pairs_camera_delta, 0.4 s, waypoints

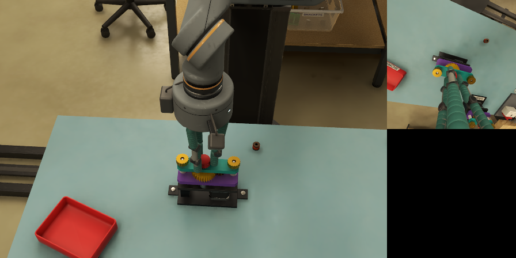R 19 58 922, 2 65 76, 57 -63 52, 25. Base. Camera 857, -2 -65 -76

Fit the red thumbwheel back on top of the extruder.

position x=+0 y=+7 z=+8 rotation rx=+0.1 ry=+0.0 rz=+0.0 grip=-10
